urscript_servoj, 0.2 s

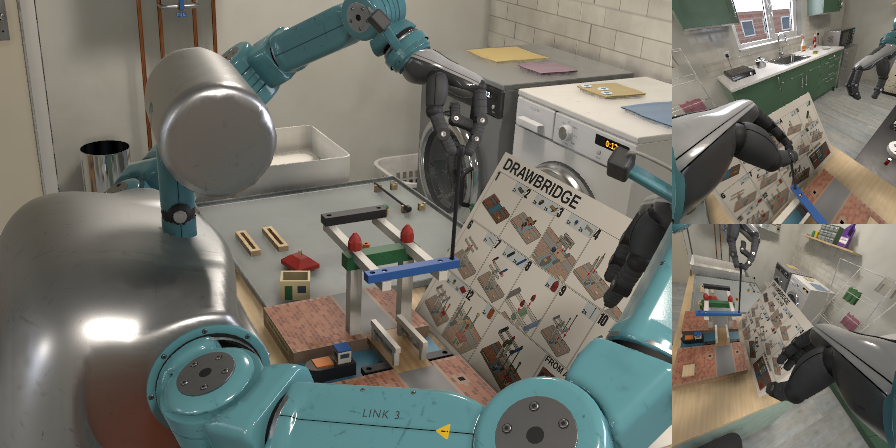R joints 123 55 -67 77 123 -96 -1, 507 -276 292, -27 27 -93, 71 71 0, 32, tips 15 23 124, 21 70 125, 4 70 125. L joints 139 37 -82 93 114 -66 56, 503 38 343, -18 -52 -83, -94 35 -2, 1, tips 15 -36 124, 16 -59 125, 7 -45 63. Torso joints 181. Base. Camera -40 -856 673, 35 85 -39, 93 -38 1
servoj([2.1467, 0.9682, -1.1762, 1.3383, 2.1398, -1.6832, -0.0154]) # right
rq_move(170) # right
set_thumb([0.015, 0.023, 0.124]) # right
set_index([0.021, 0.070, 0.125]) # right
set_middle([0.004, 0.070, 0.125]) # right
servoj([2.4179, 0.6529, -1.4369, 1.6309, 1.9917, -1.1577, 0.9744]) # left
rq_move(252) # left
set_thumb([0.015, -0.036, 0.124]) # left
set_index([0.016, -0.059, 0.125]) # left
set_middle([0.007, -0.045, 0.063]) # left
set_torso([0.181])
set_base([0.000, 0.000, 0.0000])

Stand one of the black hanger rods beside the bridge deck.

set_thumb([0.015, 0.024, 0.124]) # right
servoj([2.3944, 0.6854, -1.4613, 1.6999, 1.9655, -1.1093, 0.9932]) # left
rq_move(254) # left
set_thumb([0.016, -0.044, 0.122]) # left
set_index([0.018, -0.051, 0.122]) # left
